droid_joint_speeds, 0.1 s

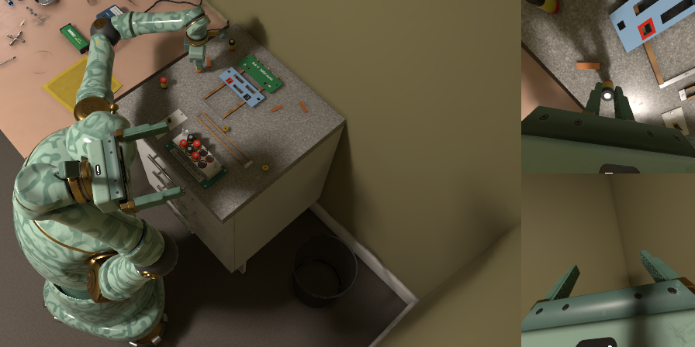R joints 169 11 -17 71 101 -165 -89, 349 -234 745, 99 3 10, 3 -100 -2, 110. L joints 107 85 -76 101 -133 126 -42, 483 498 51, 0 1 -100, -25 -97 -1, 22. Torso joints 126. Base. Camera 378 -656 1508, 13 43 -89, 98 -22 4

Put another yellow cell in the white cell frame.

[0.00, 0.00, 0.00, 0.00, 0.00, 0.00, 0.00, 0.00, 0.10, -0.10, 0.13, 0.41, -0.06, 0.34, 0.32, 0.86, 0.000, 0.000, 0.000, 0.00]
